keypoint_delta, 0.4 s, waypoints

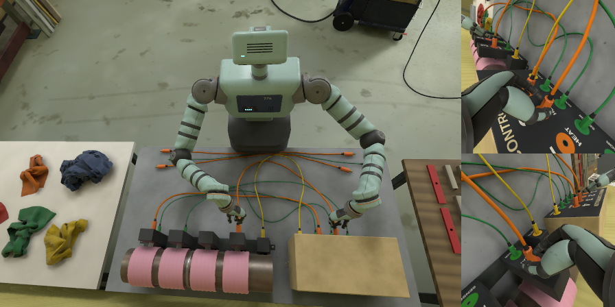R -83 1058 212, -26 87 -43, 96 26 -7, 11, tips 18 22 104, 13 53 105, 5 38 53. L 331 1063 189, 23 87 -44, 96 -27 -3, 10, tips 14 -25 104, 14 -57 105, 6 -38 52. Base. Camera 2059, -8 89 45, 100 9 0

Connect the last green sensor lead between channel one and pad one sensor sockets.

R417470567465500546477503514t495494500i499509500m500499508 L543474576534487504517484472t499508500i499494500m499501509 B500500500
